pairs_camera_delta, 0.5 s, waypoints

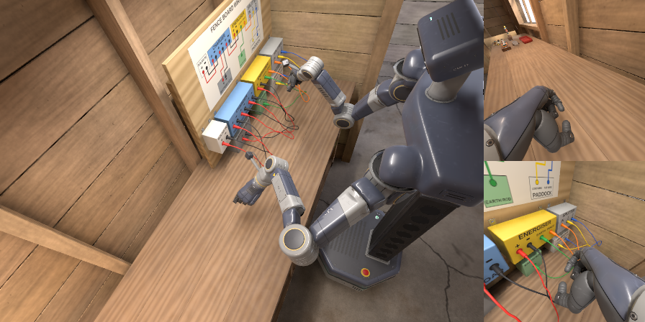R 225 -361 1211, -28 50 82, 16 -82 55, 11, tips 17 29 106, 17 66 108, 7 43 74, -10 40 66, -22 39 59. L 2 144 1055, -17 29 94, 68 -66 32, 10, tips 18 -29 106, 17 -65 108, 7 -43 74, -10 -40 66, -21 -39 59. Base. Camera 1047, -16 -57 -81

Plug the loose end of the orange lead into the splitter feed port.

done
